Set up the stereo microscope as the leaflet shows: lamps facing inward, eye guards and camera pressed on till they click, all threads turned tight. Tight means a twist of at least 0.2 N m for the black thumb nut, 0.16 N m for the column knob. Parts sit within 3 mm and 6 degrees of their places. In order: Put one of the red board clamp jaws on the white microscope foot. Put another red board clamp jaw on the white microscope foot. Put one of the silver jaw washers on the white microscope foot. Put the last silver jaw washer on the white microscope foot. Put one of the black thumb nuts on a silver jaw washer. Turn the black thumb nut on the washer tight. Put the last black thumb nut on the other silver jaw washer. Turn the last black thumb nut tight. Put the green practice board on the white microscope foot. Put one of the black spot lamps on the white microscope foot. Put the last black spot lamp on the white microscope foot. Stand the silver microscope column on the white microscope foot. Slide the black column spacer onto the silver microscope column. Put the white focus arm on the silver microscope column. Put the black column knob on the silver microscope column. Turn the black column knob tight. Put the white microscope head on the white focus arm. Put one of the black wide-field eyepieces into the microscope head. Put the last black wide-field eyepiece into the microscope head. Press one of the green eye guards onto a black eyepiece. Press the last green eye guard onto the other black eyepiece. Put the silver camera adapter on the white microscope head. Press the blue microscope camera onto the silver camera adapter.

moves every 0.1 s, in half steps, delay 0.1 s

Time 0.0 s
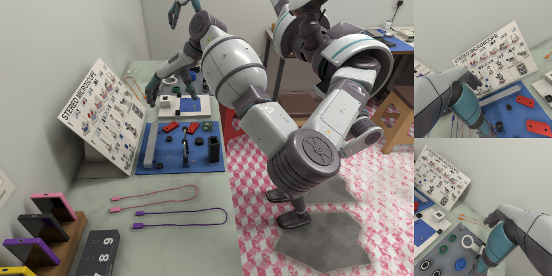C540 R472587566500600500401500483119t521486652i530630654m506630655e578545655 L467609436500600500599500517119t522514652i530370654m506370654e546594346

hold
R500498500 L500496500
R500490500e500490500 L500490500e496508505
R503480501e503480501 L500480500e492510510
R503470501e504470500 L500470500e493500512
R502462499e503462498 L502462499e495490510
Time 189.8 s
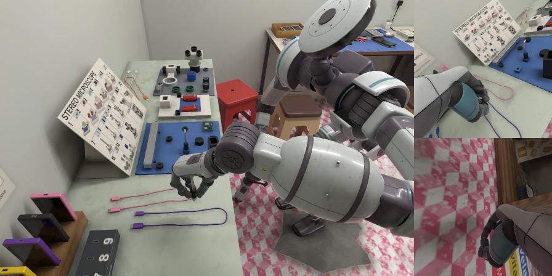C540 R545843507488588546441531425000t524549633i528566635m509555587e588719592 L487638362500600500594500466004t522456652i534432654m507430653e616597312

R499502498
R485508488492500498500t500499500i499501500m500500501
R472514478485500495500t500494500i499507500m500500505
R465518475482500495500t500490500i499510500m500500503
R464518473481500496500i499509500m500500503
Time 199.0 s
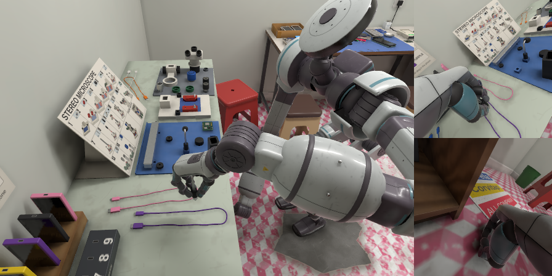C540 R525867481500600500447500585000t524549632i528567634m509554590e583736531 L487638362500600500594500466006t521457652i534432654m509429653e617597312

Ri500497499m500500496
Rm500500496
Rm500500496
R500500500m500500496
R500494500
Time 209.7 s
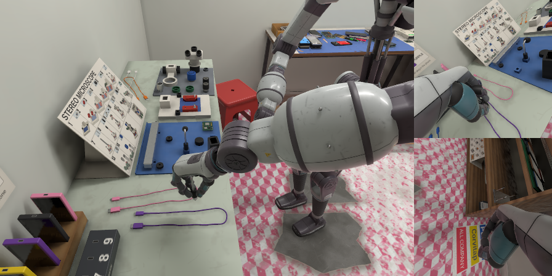C540 R547734508489590543439528426000t524549632i528567634m509556578e601624602 L487638362500600500594500466005t521456652i533432654m509429654e609531328

R500392504499506498500e486466542
R500392504e489468538
R500392504500504500500e488468536
R500390504497506499500e485468533
R502392506e484470531
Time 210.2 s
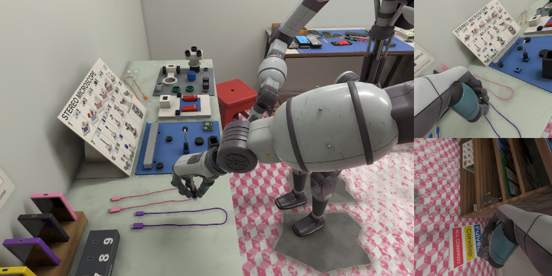C540 R547709509491590542437527427000t524549632i528567634m509556578e599616611 L487638362500600500594500466005t521456652i533432654m509429654e609531328

R503392505499504498500e482470528
R500392504499504498500e482472524
R498390504499506498500e480472520
R498394504499506498500e477474517
R487392501497508499500e473476513
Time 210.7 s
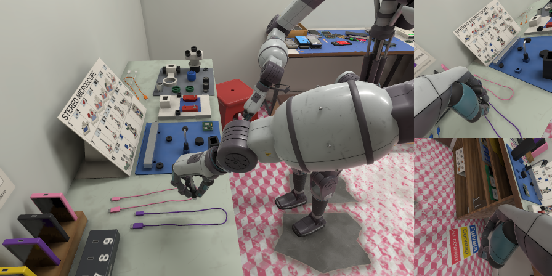C540 R548680511493592540434525429000t524549632i528567634m509556578e595608618 L487638362500600500594500466005t521456652i533432654m509429654e609531328

R477396501497508499500e468480506
R458404498496512500500e463486498
R442410494494514499500
R425422491494516499500
R413434489493518500500
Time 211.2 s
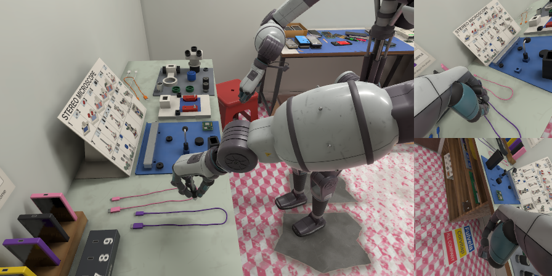C540 R540654510496593536428522435000t524549632i528567634m509556578e586603620 L487638362500600500594500466005t521456652i533432654m509429654e609531328

R407446488493520500500
R403452489491520501500
R403456489491518501500
R404460488491518501500
R405468489491518501500
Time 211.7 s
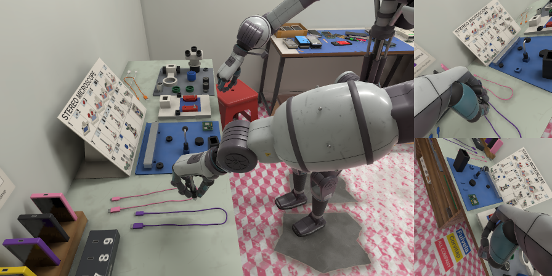C540 R513638507503596528417518447000t524549632i528567634m509556578e573605609 L487638362500600500594500466005t521456652i533432654m509429654e609531328

R407476493489516502500
R412492497488514503500 Lt500478491
R419506500487514506500
R429524505485510507500
R440534507485508507500
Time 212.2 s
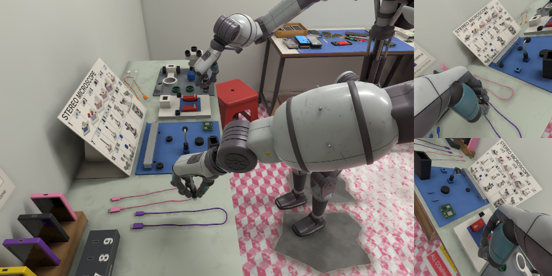C540 R492635505505598519410513458000t524549632i528567634m509556578e567607603 L487638362500600500594500466005t521456652i533432654m509429654e609531328

R450544511484506505500e517506508
R457548511484504505500
R462544510487504506500
R469538508490502506500
R477530505492502505500
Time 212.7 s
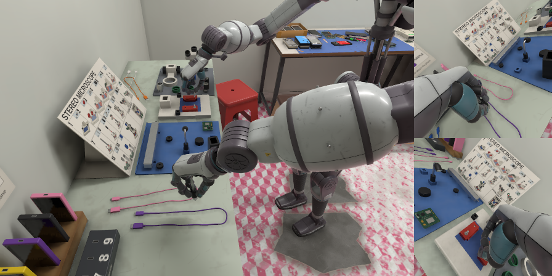C540 R477646507502600505408504462000t524549632i528567634m509556578e571609603 L487638362500600500594500466005t520456652i533432654m509429653e609531328

R484522505
R490514504497502502500
R494508502
R498504501498500501500
hold
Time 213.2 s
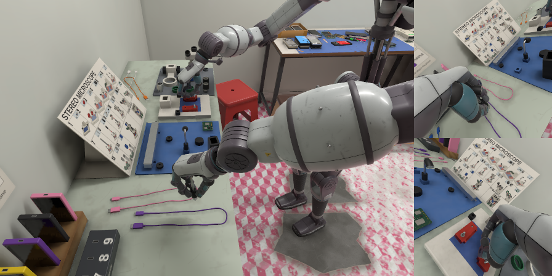C540 R474651507500600501407501463000t524549632i528567634m509556578e573610603 L487638362500600500594500466005t520456652i533432654m509429653e609531328

hold
R504510500500514500500
R508518497500528500500
R510524496500534500500 Lt502477492i498513495m499512494
R507520496501534502500
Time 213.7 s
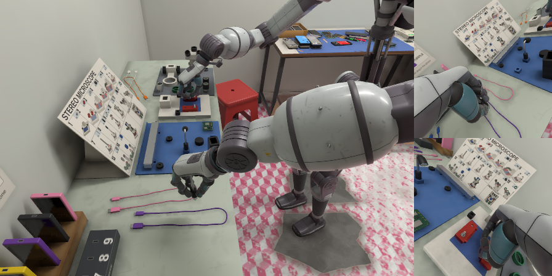C540 R475653507501600500404501472000t524549632i528567634m509556578e575613601 L487638362500600500594500466005t520456652i533432654m509429653e609531328

R507522496501526502500
R505524497501516502500
R503524501500508500500
R500520500
R500512500
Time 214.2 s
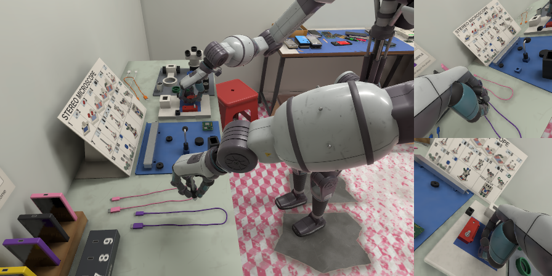C540 R476659507500600500400500491000t524549632i528567634m509556578e579620595 L487638362500600500594500466005t520456652i534433654m509429653e609531328

hold
hold
R500500500
hold
Rt500501500i500499500
Rt500499500i500501500
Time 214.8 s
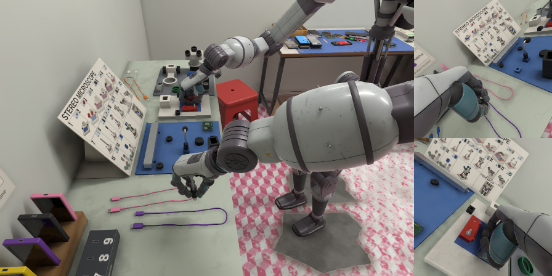C540 R476660507500600500400500492000t524549632i528567635m509556578e580621594 L487638362500600500594500466005t520456652i534433654m509429653e609531328

hold
Rt500499500i500501500
Rt500499500i500501500 Lt503477491i496512495
Rt500497500i499503500
Rt500493500i499508500m500499504
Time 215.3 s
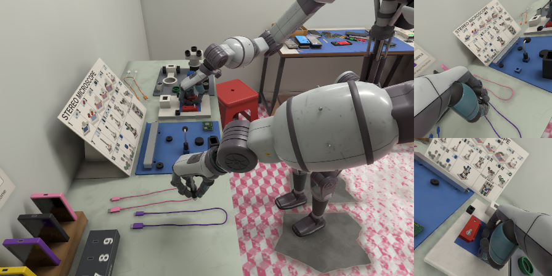C540 R476660507500600500400500491000t524547633i527569635m509556578e580621594 L487638362500600500594500466005t520456652i534433654m508429653e609531328

Rt500491500i499510500m500500507
Rm500500507
Rm500500508
Rm500500507
Rm500499506
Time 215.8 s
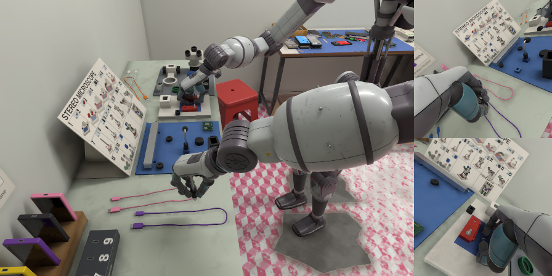C540 R476660507500600500400500491008t524538633i526579635m509555588e580621594 L487638362500600500594500466005t521456652i533433654m508429653e609531328

Rt500499501
hold
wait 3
R492502498
R485502498
R485500498
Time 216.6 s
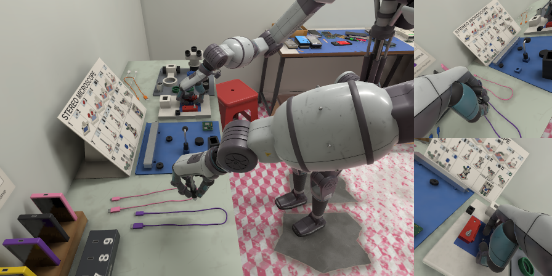C540 R475661506500600500400500491009t524537634i526579635m509554593e579621593 L487638362500600500594500466005t521456652i533433654m508429653e609531328

R487500499
R489500498
R492500498 Lt504477491
R496500500
R500500500
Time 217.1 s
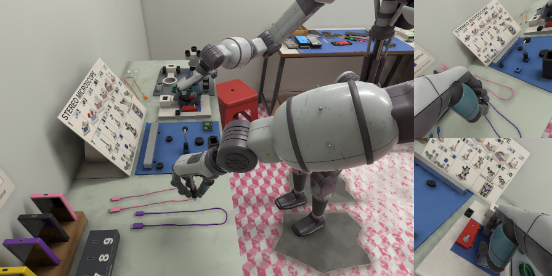C540 R472661506500600500400500491009t524537634i526579635m509554593e577621592 L487638362500600500594500466005t521456652i533433654m508429653e609531328

R507500500
R512500500
R512500500
R509500499
hold
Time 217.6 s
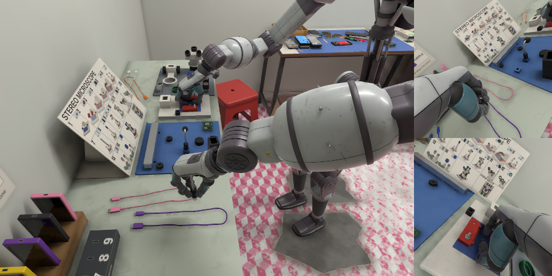C540 R474661506500600500400500492009t524537634i526579635m509554593e578621593 L487638362500600500594500466005t521456652i533433654m508429653e609531328

R501500502
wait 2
R497500499t500502500i500499501
Rt500502499i500499500
R497502499t500504498i500497499m500500497
R500504500t501505498i501496498m500499496
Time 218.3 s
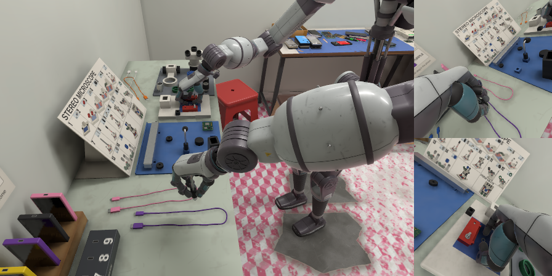C540 R474661506500600500400500492007t524539633i526578635m509554593e578621593 L487638362500600500594500466005t521456652i533433654m508429653e609531328

Rm500500496
Rm500500496
Rt500497502i499503502m500501504
Ri499503502
Rt499499502i499501502
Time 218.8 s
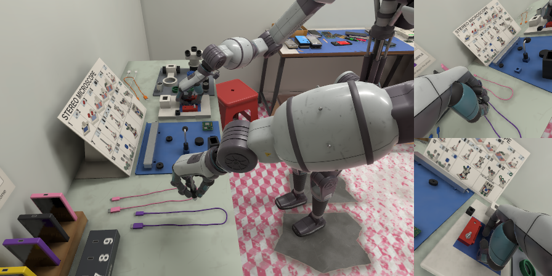C540 R474661506500600500400500492002t525542632i527575634m509554588e579621593 L487638362500600500594500466005t521456652i533433654m508429653e609531328

Rt499504500i500497501
Rt499506500i500496501
R500504500t500505500i500496501
Rt500504500i500496501
R500504500i500496501
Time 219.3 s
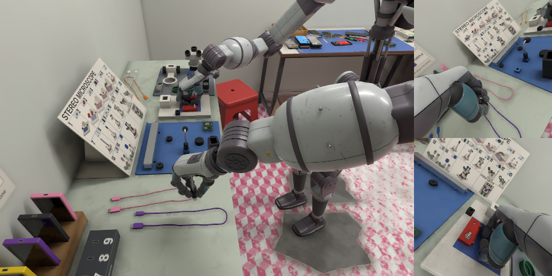C540 R474661506500600500400500492000t524546633i527572635m509554593e579621593 L487638362500600500594500466005t521456652i533433654m508429653e609531328

Rt500499499i500499500
R500506500502500499500t501501498i501498499m500500498
Rt501502498i500499499m500499496
Rt501503499i500498500
Rm500500496
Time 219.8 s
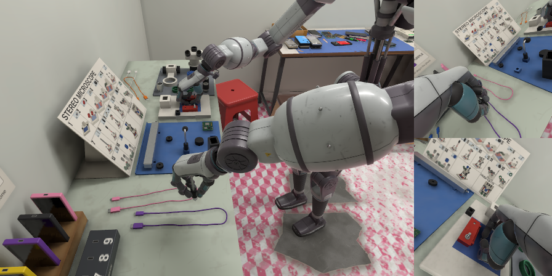C540 R474661506500600500400500492000t524545633i527570635m509554590e578621593 L487638362500600500594500466005t521456652i533433654m508429653e609531328

Rm500500496
R503504501m500500496
hold
R500502500m500501497
R500494500e494494506
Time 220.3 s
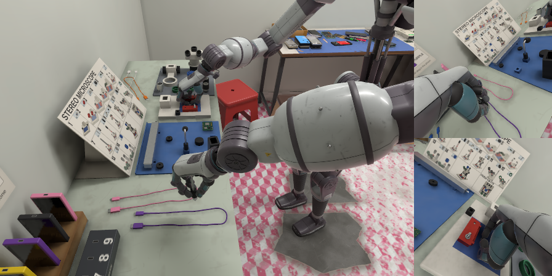C540 R474661506500600500400500492000t524545633i527570635m509554585e578621593 L487638362500600500594500466005t521456652i533433654m508429653e609531328

R500484500
R500472500
R501466502t500503499m500500501
R504464507
R508468516m500500502
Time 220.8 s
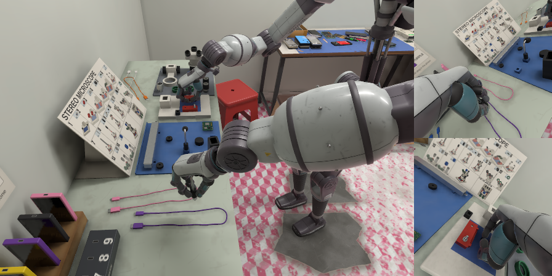C540 R474654506500600500400500492000t524546633i527571636m509555583e576619594 L487638362500600500594500466005t521456652i533433654m508429653e609531328

R512482530
R516494544
R518502550
R517502546 Lt505477492i497514494
R510502527
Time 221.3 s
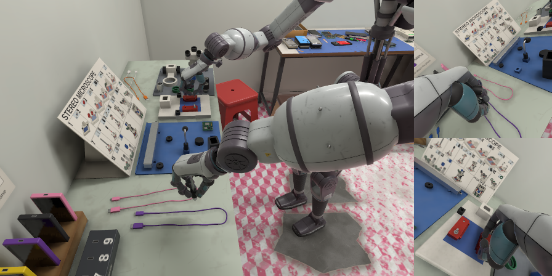C540 R478651516500600500400500492000t524546633i527571636m509555585e581615604 L487638362500600500594500466005t521456652i533433654m508429653e609531328

R504502510
hold
hold
R500502500
R501504502
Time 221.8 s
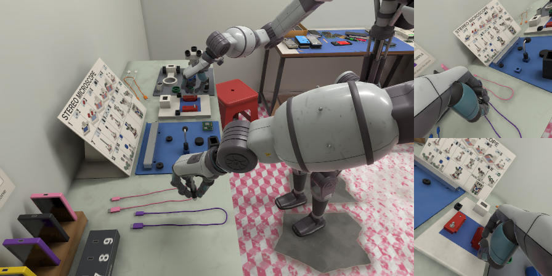C540 R479651518500600500400500492000t524546633i527571636m509555585e582614605 L487638361500600500594500466005t521456652i534433654m508429653e609531328

R501504502
R500504500
R500506500
R500506500
R500506500
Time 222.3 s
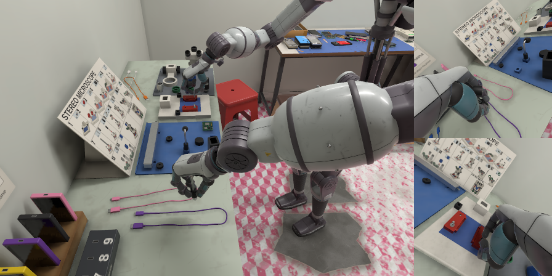C540 R479653518500600500400500492000t524546633i527571636m509555585e583615605 L487638362500600500594500466005t521456652i534433654m508429653e609531328

R500506500
R500506500
hold
hold
Ri500497498
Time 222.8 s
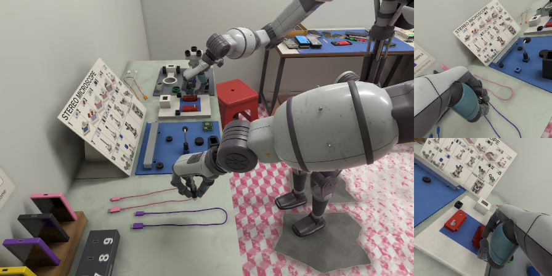C540 R479654518500600500400500492000t524546633i527570636m509555585e583615605 L487638362500600500594500466005t521456652i534433654m508429653e609531328

R500502500
R500506500
R500514500t500502500
R500516500
R500516500
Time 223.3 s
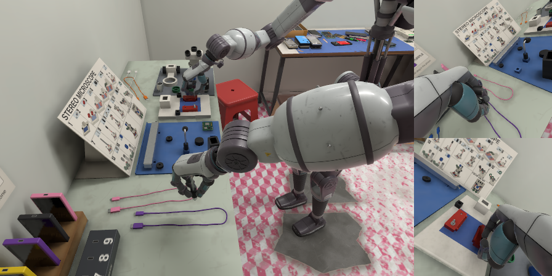C540 R479655518500600500400500492000t524546634i527570635m509555585e584615605 L487638362500600500594500466005t521456652i534433654m508429653e609531328

hold
R500504500
hold
hold
R500500500t500501499i500499499
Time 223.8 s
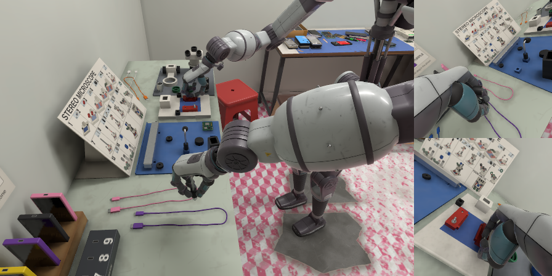C540 R479657518500600500400500492000t524546634i527570635m509555585e584616604 L487638362500600500594500466005t521456652i534433654m508429653e609531328

R500498500i500499500
Rt500499500i500501500
hold
Rt500498500
Rt500498500i500502500
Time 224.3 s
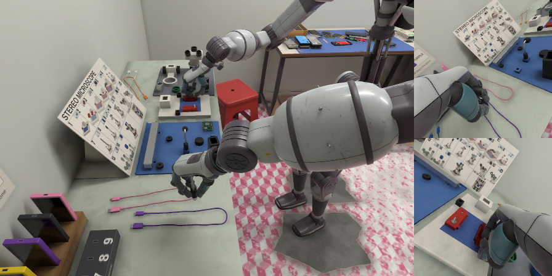C540 R479657518500600500400500492000t524546634i527570635m509555585e584616604 L487638362500600500594500466005t521456652i534433654m508429653e609531328

Rt500496500i499504500
Rt500494500i499506500m500500502
Rm500499505
Rm500499506
R500498500t501500499m500500505
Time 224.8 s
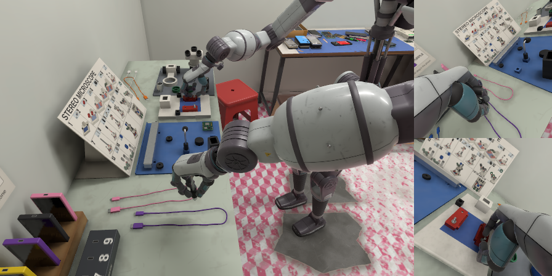C540 R479657518500600500400500492006t524539634i526576635m509554588e584616604 L487638362500600500594500466005t521456652i534433654m508429653e609531328

R500486500
R500472500
R500466500m500500501e487486509
R500470500
R499480498
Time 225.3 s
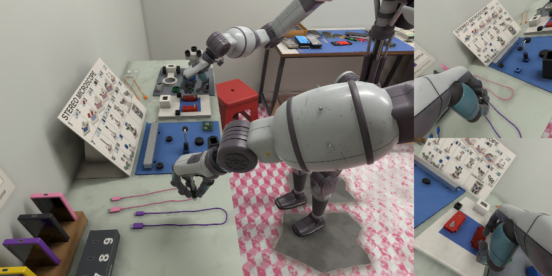C540 R479650518500600501400500492006t524539633i526577635m509554592e582613606 L487638362500600500594500466005t521456652i534433654m508429653e609531328

hold
hold
hold
hold
Re484476520
Re469452537
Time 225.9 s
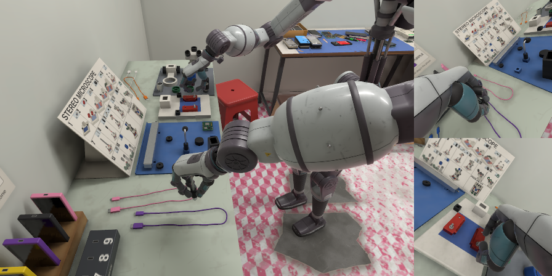C540 R479650518500600500400500491006t524539633i526577635m509554593e580612607 L487638362500600500594500466005t521456652i534433654m508429653e609531328

Re463442543
Re464442537
Re465442534
Re466442529
Re467444526
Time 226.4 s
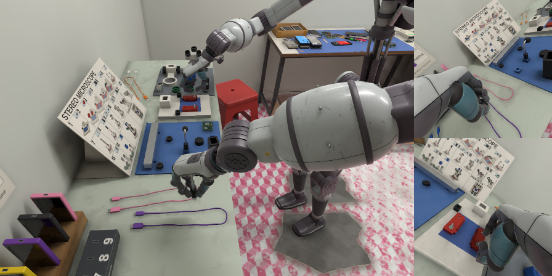C540 R478649518500600501400500492006t525539633i526577635m509554593e572600615 L487638362500600500594500466005t521456652i534433654m508429653e609531328

Re467444523
Re470446519
Re470448517
Re471450514
Re473454510
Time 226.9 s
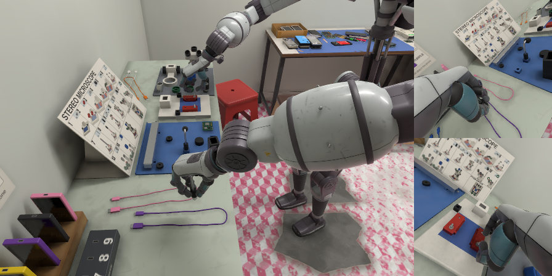C540 R478649518500600501400500492006t525539633i526577635m509554593e564585620 L487638362500600500594500466005t521456652i534433654m508429653e609531328

Re475454509
Re475456506
Re475458506
R500500500e476460503
Re478460502
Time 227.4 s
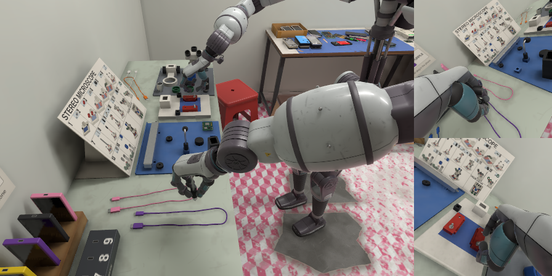C540 R478650518500600501400500492006t525539633i526577635m509554593e557574622 L487638362500600500594500466005t521456652i534433654m508429653e609531328

Re479462501
Re479464501
Re480464499
Re480464499
Re482464497
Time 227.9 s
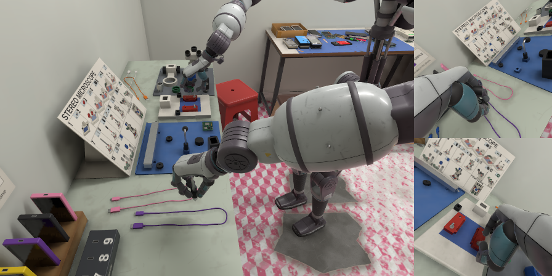C540 R478649518500600500400500492006t525540633i526577635m509554593e550562622 L487638362500600500594500466005t521456652i534433654m508429653e609531328

Re481468496
Re481466496
Re481466496 Li496515493
Re481468493
Re481468493
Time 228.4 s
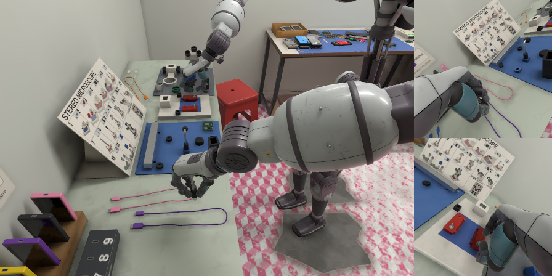C540 R478650518500600500400500492006t525540633i526577635m509554593e546555621 L487638362500600500594500466005t521456652i534433654m508429653e609531328

Re483466492
Re482466490
Re482466490
Re481468489
Re481466489
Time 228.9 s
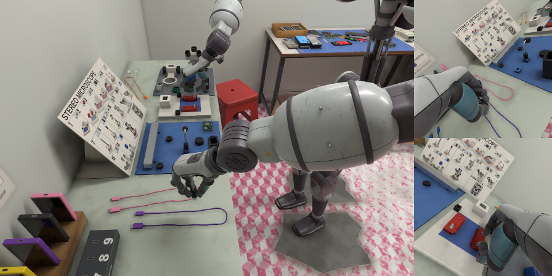C540 R479650518500600500400500492006t525540633i526577635m509554593e542546619 L487638362500600500594500466005t521456652i533433654m508429653e609531328

Re482464487
Re486472490
hold
hold
hold
